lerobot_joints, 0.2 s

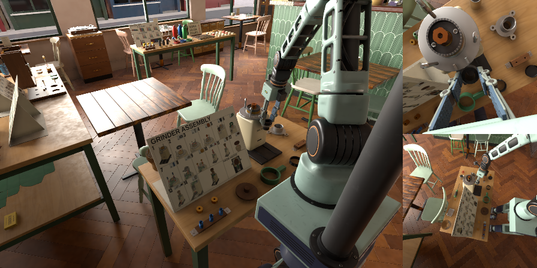R joints 42 25 7 117 0 29 -21, 424 -260 202, 16 -5 -99, -25 -97 1, 38. Torso joints 422. Base. Camera -136 486 734, 68 -46 -57, -58 -82 -3
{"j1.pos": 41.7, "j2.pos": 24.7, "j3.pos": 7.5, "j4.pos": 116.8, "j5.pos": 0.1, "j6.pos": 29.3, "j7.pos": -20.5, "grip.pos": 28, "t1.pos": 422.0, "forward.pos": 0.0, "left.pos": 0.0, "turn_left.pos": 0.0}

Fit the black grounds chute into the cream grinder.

{"j1.pos": 41.7, "j2.pos": 24.7, "j3.pos": 7.5, "j4.pos": 116.8, "j5.pos": 0.1, "j6.pos": 29.3, "j7.pos": -20.5, "grip.pos": 35, "t1.pos": 421.9, "forward.pos": 0.0, "left.pos": 0.1, "turn_left.pos": 0.0}
